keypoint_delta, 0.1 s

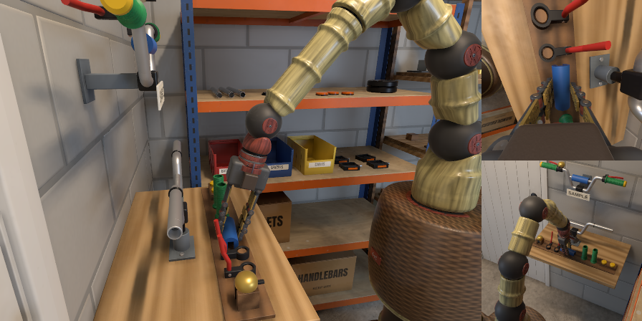R -26 395 647, -28 96 -3, -95 -28 -11, 36. Base. Camera 435, 0 32 95, 100 0 0

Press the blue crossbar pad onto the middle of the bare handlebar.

R500500500492498499508502501 B500500500
